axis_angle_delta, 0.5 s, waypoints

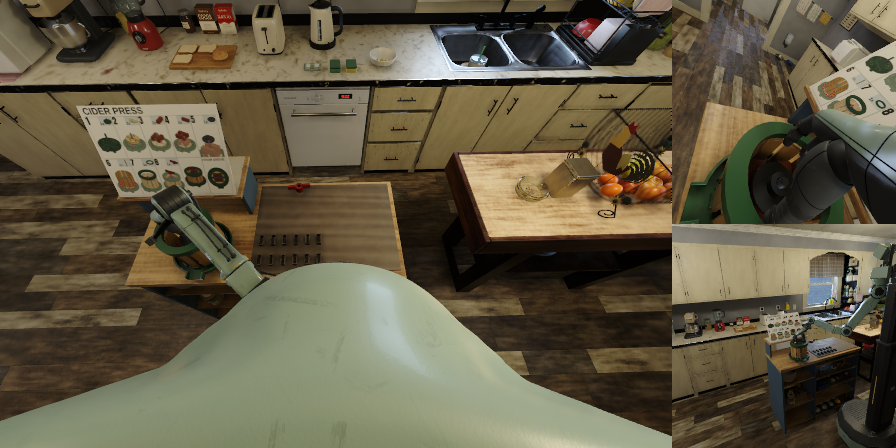R 471 528 1004, -4 -1 -100, 49 87 -3, 53, tips 13 8 150, 29 121 148, 7 40 99, -19 123 145. Base. Camera 97 3 1743, 50 1 -87, 3 -100 0

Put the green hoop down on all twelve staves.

position: 0.2 0.0 -0.8; rotation: 0.68 -0.73 -0.10 0.3; gripper: 9.9; thumb: 0.2 -3.7 -1.0; index: 0.5 1.8 -0.6; middle: 0.0 0.0 -0.1; ring: -0.6 1.7 -0.6
base: 0.0 0.0 0.0
